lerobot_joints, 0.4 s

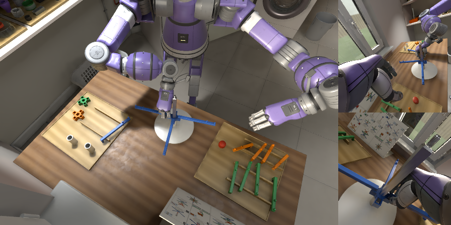R joints 93 28 -101 125 31 -94 108, 411 -23 122, 1 2 -100, 99 -13 1, 7, tips 14 35 124, 24 56 125, 5 57 125, -10 43 55. L joints 81 54 -30 71 104 -100 -42, 499 319 321, -16 -20 -97, -47 88 -11, 45, tips 15 -17 124, 21 -77 125, 4 -77 125, -12 -78 122. Torso joints 479. Base. Camera 871 59 918, -51 -8 -86, -15 99 -1
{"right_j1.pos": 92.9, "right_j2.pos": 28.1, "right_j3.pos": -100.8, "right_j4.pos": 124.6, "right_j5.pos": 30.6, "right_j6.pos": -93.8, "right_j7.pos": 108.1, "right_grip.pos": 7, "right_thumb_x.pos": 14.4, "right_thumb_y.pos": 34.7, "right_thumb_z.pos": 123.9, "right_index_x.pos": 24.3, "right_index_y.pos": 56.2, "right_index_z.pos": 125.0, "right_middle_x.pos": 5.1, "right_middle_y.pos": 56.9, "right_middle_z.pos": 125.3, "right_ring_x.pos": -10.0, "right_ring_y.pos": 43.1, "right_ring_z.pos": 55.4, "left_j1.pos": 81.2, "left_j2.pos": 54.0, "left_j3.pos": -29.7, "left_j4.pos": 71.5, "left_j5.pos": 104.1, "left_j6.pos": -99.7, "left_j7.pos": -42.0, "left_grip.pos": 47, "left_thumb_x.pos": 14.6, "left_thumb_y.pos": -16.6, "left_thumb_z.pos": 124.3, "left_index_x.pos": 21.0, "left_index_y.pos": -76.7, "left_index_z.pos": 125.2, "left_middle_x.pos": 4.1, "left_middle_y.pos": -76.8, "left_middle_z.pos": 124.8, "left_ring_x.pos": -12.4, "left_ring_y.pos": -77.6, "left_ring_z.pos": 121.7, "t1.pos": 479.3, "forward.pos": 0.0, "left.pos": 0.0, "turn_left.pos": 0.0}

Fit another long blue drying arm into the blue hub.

{"right_j1.pos": 91.8, "right_j2.pos": 30.0, "right_j3.pos": -101.6, "right_j4.pos": 126.1, "right_j5.pos": 26.9, "right_j6.pos": -91.7, "right_j7.pos": 109.3, "right_grip.pos": 0, "right_thumb_x.pos": 17.2, "right_thumb_y.pos": 57.7, "right_thumb_z.pos": 114.5, "right_index_x.pos": 21.4, "right_index_y.pos": 45.0, "right_index_z.pos": 120.9, "right_middle_x.pos": 5.0, "right_middle_y.pos": 45.0, "right_middle_z.pos": 119.3, "right_ring_x.pos": -9.9, "right_ring_y.pos": 43.1, "right_ring_z.pos": 55.3, "left_j1.pos": 80.9, "left_j2.pos": 54.6, "left_j3.pos": -29.4, "left_j4.pos": 70.9, "left_j5.pos": 103.4, "left_j6.pos": -98.4, "left_j7.pos": -41.1, "left_grip.pos": 47, "left_thumb_x.pos": 14.7, "left_thumb_y.pos": -16.3, "left_thumb_z.pos": 124.3, "left_index_x.pos": 20.9, "left_index_y.pos": -76.4, "left_index_z.pos": 125.2, "left_middle_x.pos": 4.1, "left_middle_y.pos": -76.9, "left_middle_z.pos": 124.9, "left_ring_x.pos": -12.4, "left_ring_y.pos": -77.4, "left_ring_z.pos": 121.6, "t1.pos": 479.4, "forward.pos": -0.1, "left.pos": 0.1, "turn_left.pos": 0.0}
